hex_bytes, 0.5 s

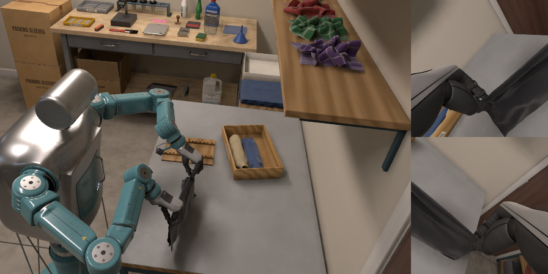R -50 999 853, 6 100 -2, 97 -7 -24, 0, tips 13 34 125, 17 49 125, 5 49 125. L 11 999 1097, 6 100 -2, -97 6 24, 0, tips 14 -37 125, 23 -50 125, 3 -50 126. Base. Camera 1960, 4 59 80, 100 -6 0

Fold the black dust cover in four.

86E7657F87D27FE8B2FEB8008008008008008008008008007917EF80D83480B8ADFFF800800800800800800800800800800800800
